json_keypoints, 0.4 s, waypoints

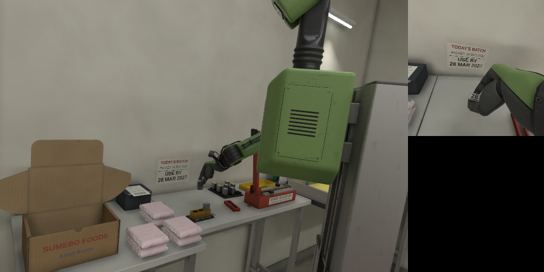R 390 -428 133, 40 7 -91, 47 -87 14, 6, tips 15 31 124, 16 59 126, 6 45 63, -10 43 55. Base. Camera 90 679 491, 27 -96 -13, -95 -28 11
{"arm": {"points": [342.0, -436.8, 242.6, 383.7, -417.0, 131.1, 395.8, -439.5, 134.6], "thumb": [14.9, 31.1, 124.2], "index": [15.7, 58.7, 125.5], "middle": [6.4, 45.2, 62.9], "ring": [-10.2, 42.7, 55.4]}, "base": [0.0, 0.0, 0.000]}

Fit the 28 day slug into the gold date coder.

{"arm": {"points": [344.5, -381.1, 236.2, 371.2, -342.3, 125.4, 386.0, -355.7, 126.1], "thumb": [16.7, 45.9, 119.8], "index": [18.5, 45.3, 121.0], "middle": [6.3, 45.3, 62.9], "ring": [-10.2, 41.9, 55.9]}, "base": [-0.1, 0.0, 0.000]}
